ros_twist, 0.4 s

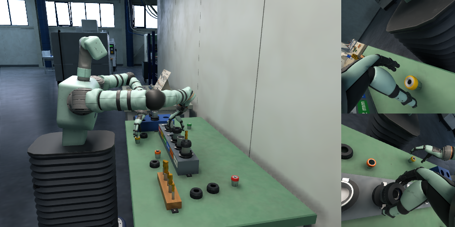R 527 -81 141, 20 -14 -97, -76 60 -25, 60, tips 13 3 105, 20 76 105, 5 76 105. L 327 110 67, 1 -1 -100, 37 93 0, 77, tips 12 6 105, 20 -84 105, 6 -84 106. Camera 239 -1313 576, 19 95 -26, 98 -20 1

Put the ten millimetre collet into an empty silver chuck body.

right_twist: {linear: {x: -0.001, y: -0.005, z: 0.000}, angular: {x: 0.01, y: -0.01, z: 2.10}}
right_gripper: {position: 0.060}
right_thumb: {thumb_x: 0.000, thumb_y: 0.000, thumb_z: 0.000}
right_index: {index_x: 0.000, index_y: 0.000, index_z: 0.000}
right_middle: {middle_x: 0.000, middle_y: 0.000, middle_z: 0.000}
left_twist: {linear: {x: -0.008, y: 0.001, z: -0.012}, angular: {x: 0.01, y: 0.00, z: -0.04}}
left_gripper: {position: 0.077}
left_thumb: {thumb_x: 0.000, thumb_y: 0.000, thumb_z: 0.000}
left_index: {index_x: 0.000, index_y: 0.000, index_z: 0.000}
left_middle: {middle_x: 0.000, middle_y: 0.000, middle_z: 0.000}
